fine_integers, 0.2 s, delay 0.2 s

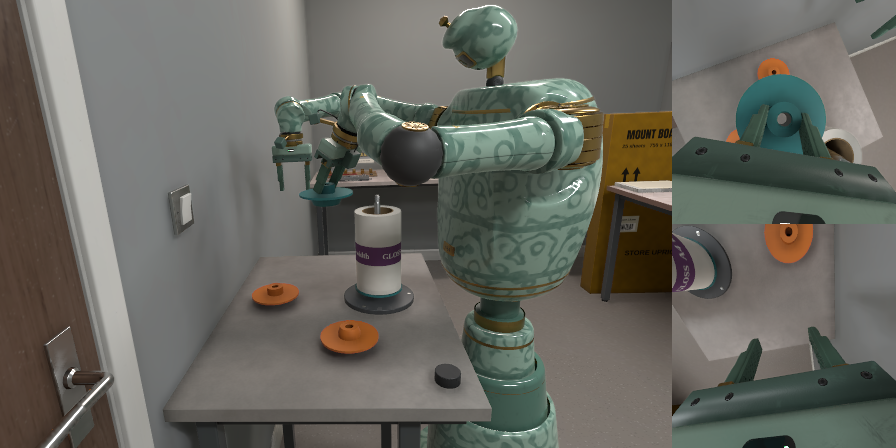R 494 -311 290, 0 1 -100, 98 -21 -1, 66. L 439 -57 331, 33 -37 -87, -75 -66 0, 42. Base. Camera 580 888 504, -16 -95 -27, -98 18 -4
49369,-31103,29016,-24328,-19696,-65,6565,43918,-5678,33086,25958,-11644,6899,4222,0,0,0

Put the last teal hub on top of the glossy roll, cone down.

49392,-31102,28899,-24376,-19733,-56,6565,34232,-8753,34897,23669,-14956,6243,3694,3,-4,1
